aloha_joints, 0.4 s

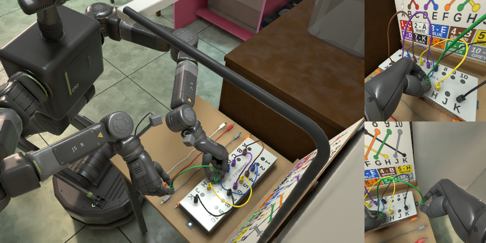R joints 128 52 -115 124 55 -82 143, 545 -234 168, 44 28 -85, 54 -84 0, 0, tips 16 36 124, 16 59 126, 6 45 63, -10 43 56, -22 41 51. L joints 95 6 -94 78 41 -67 120, 641 -106 68, 22 -47 -86, -91 -42 0, 1, tips 16 -35 124, 16 -59 126, 7 -44 68, -10 -41 60, -22 -41 54. Torso joints 176. Base. Camera 714 -543 900, -24 57 -79, 92 39 0
[1.664, 0.098, -1.642, 1.359, 0.719, -1.167, 2.099, 0.01, 0.016, -0.035, 0.124, 0.016, -0.059, 0.126, 0.007, -0.044, 0.068, -0.010, -0.041, 0.060, -0.022, -0.041, 0.054, 2.239, 0.911, -2.008, 2.159, 0.967, -1.432, 2.494, 0.00, 0.016, 0.036, 0.124, 0.016, 0.059, 0.126, 0.006, 0.045, 0.063, -0.010, 0.043, 0.056, -0.022, 0.041, 0.051, 0.176, 0.000, 0.000, 0.000]

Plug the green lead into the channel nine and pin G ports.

[1.679, 0.110, -1.630, 1.388, 0.732, -1.191, 2.097, 0.09, 0.015, -0.030, 0.124, 0.015, -0.063, 0.125, 0.006, -0.043, 0.074, -0.010, -0.040, 0.066, -0.022, -0.040, 0.059, 2.237, 0.910, -2.008, 2.157, 0.967, -1.431, 2.494, 0.00, 0.017, 0.046, 0.121, 0.018, 0.048, 0.122, 0.006, 0.045, 0.063, -0.010, 0.043, 0.056, -0.022, 0.041, 0.051, 0.176, 0.000, 0.000, 0.000]
